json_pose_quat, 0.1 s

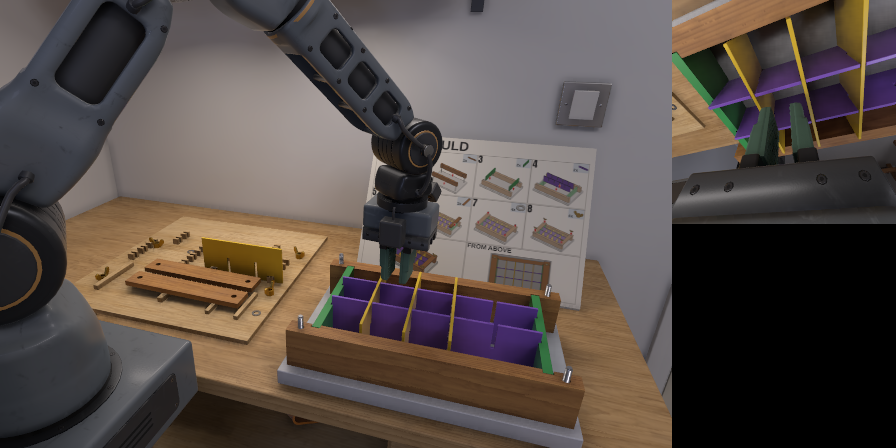R 392 -315 139, 0 0 -100, -12 -99 0, 16. Base. Camera -201 -400 463, 88 27 -39, 30 -96 1
{"arm": {"position": [0.392, -0.315, 0.139], "rotation": [0.001, 0.998, -0.062, 0.002], "gripper": 0.016}, "base": [0.000, 0.000, 0.000]}

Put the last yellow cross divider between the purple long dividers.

{"arm": {"position": [0.404, -0.278, 0.140], "rotation": [-0.001, 0.990, -0.144, -0.002]}}
